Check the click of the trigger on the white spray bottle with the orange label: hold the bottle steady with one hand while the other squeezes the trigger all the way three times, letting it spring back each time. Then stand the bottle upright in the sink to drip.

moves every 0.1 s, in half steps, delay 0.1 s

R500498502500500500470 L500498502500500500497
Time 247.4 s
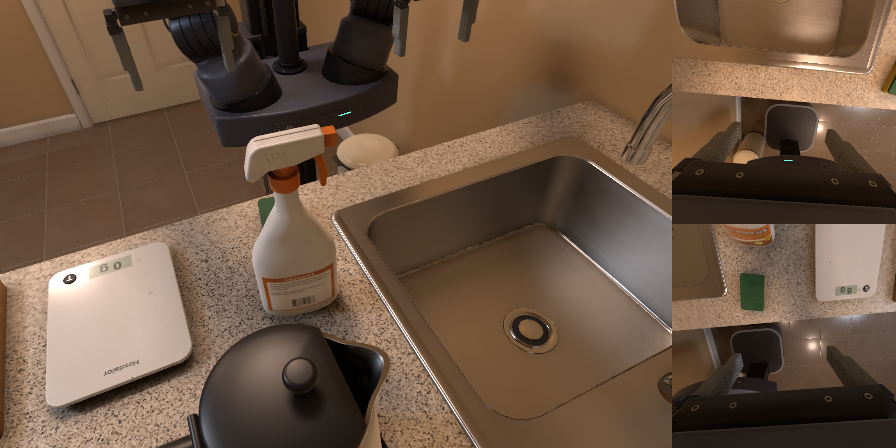C545 R449571390500600500409500458110e404514454 L537579430500600499410500457110e544510508

R504500499497500497500 L496502493496504501500
R509502496489500495500 L491506479491510502500
R512504493481500491500 L486510466485518505500
R515504487476500488500 L480512454480524506500
R518506484474500488500 L478514447476524507500
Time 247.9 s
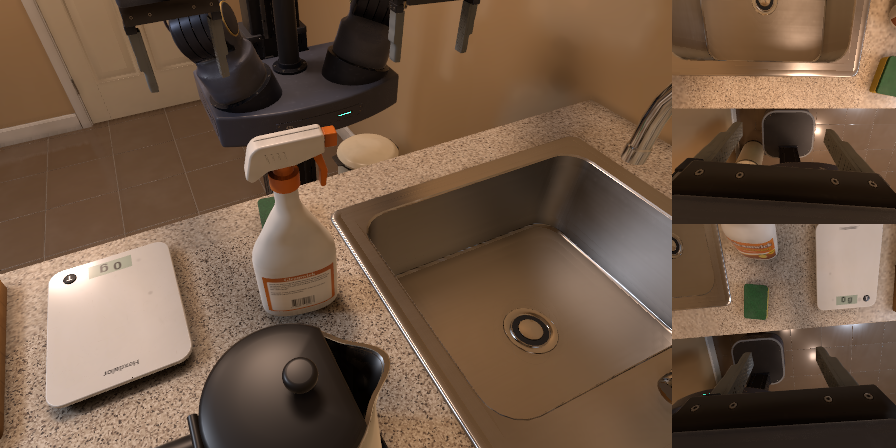C545 R451572387506599488409500458080e403513459 L534581423496599490405493469107e544511506

R518506484472500487500 L477514443476526507500
R520506484472500487500 L476514445476526507500
R520504484472500487500 L476512447476526507500
R520504484473500485500 L474512446476526507500
R520502484473498485500 L476514445476526507500
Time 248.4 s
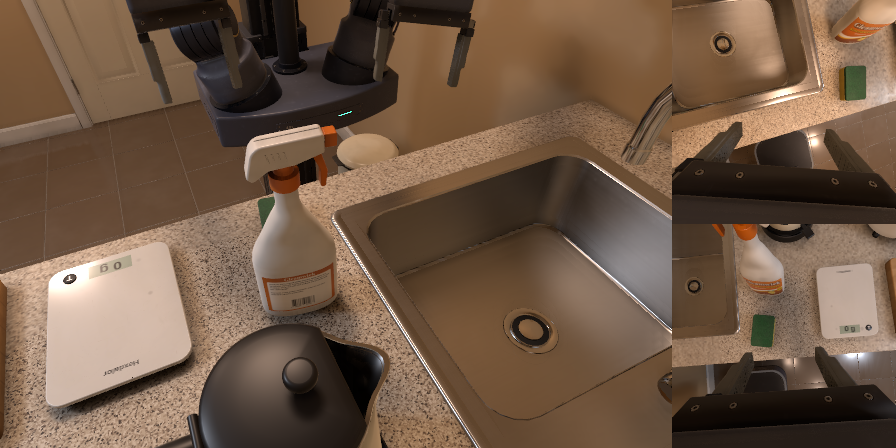C545 R456573383516593466409500458080e403511466 L528584409487595473402484492107e546512502

R520502486473498485500 L474512444474526506500
R520504486472500487500 L476512447476526507500
R520504486472500487500 L475512449476526507500
R518502484472500487500 L475512449476526507500
R518502484470500487500 L473512448476526507500
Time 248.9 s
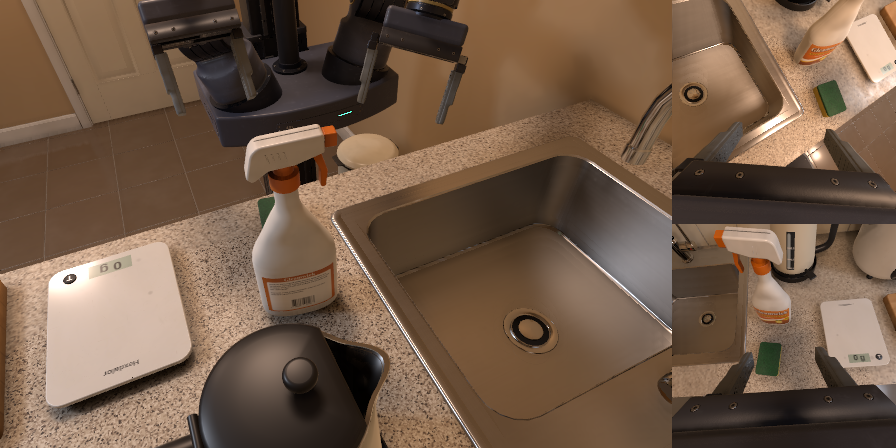C545 R461575378527579444410500457080e403509473 L521588394473586457404480521107e549516494

R518502486470500487500 L473512448476526507500
R517500488472500487500 L475510451476526507500
R515500489476500488500 L477508458480522506500
R514500491480500489500 L480508462482520506500
R512500493483500492500 L485506470485516505500
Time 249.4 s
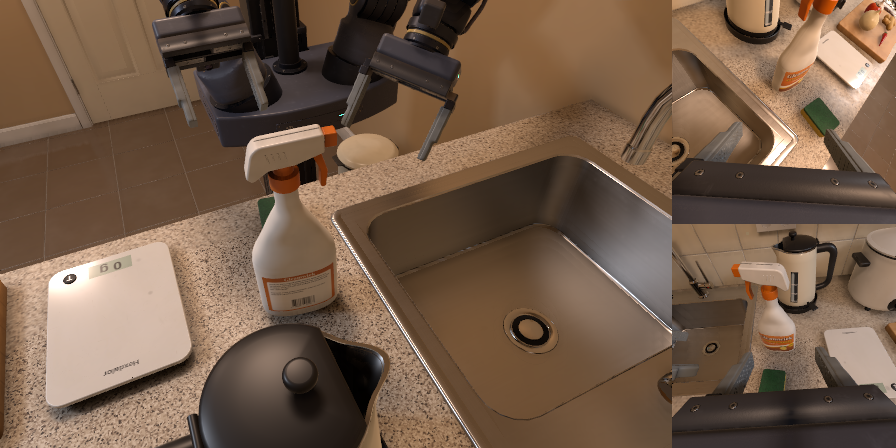C545 R466576374534559427410500457080e403509475 L514591380457575449413482546107e556525484

R510498494485500492500 L487504476487512503500
R507500498487500493500 L487504478489512504500
R507500498489500493500 L489504479489512504500
R508500494487500495500 L487506476489512504500
R510498492483500492500 L486506474486514505500
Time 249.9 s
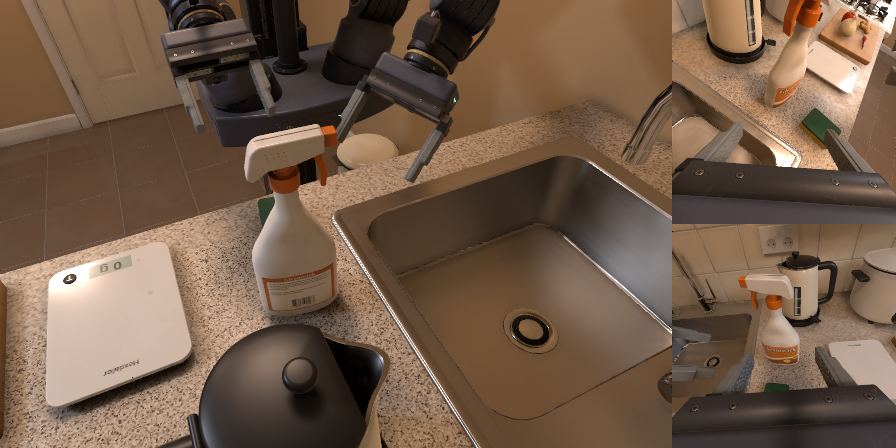C545 R468576372538548421410500457080e403510472 L511593373449567447420485558107e560533478

R512498493481500491500 L482506471485516505500
R514496491480500489500 L481506467483518504500
R516498492476498488500 L477508459480522506500
R521500491474498488500e470532429 L474510455478526507500
R518500492478498489500e443556410 L477510458478524505500
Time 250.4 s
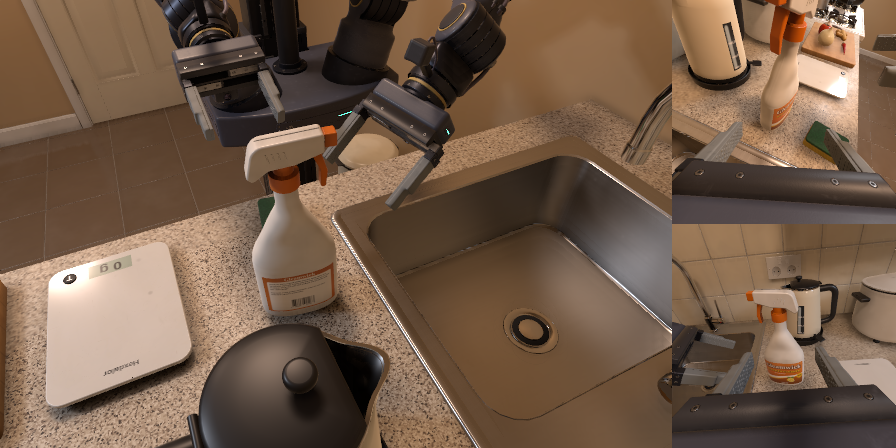C545 R472577369542529414410500456080e401512463 L506595363436556447432492573107e564545469

R512498493480500489500e424576404 L480508464483520504500
R509496496481500491500e423592408 L482504473486514505500
R504496499487500495500e441582430 L488504483489510504500
R500496500
R501496502498500500500
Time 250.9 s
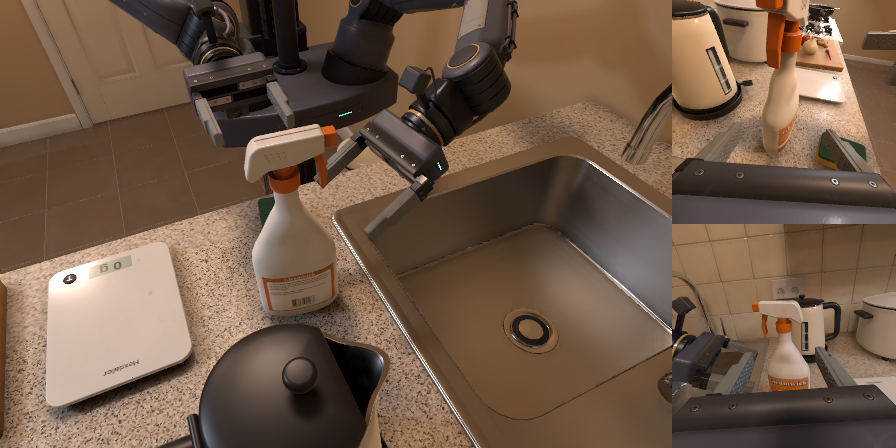C545 R474577367544513411410500456080e384531441 L501597355427547451444500583107e563560459

hold
hold
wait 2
R501498504 L501496504
hold
L501496504
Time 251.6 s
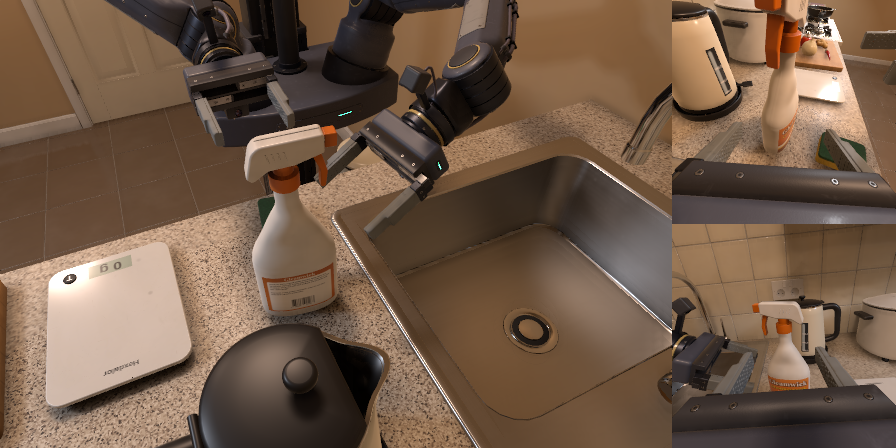C545 R475576367544512411410500456080e384531441 L502597355427547450444500583107e564560460

R501498504
hold
L498500501
L482510490
L464524477
R500498502 L447536465
L438540456
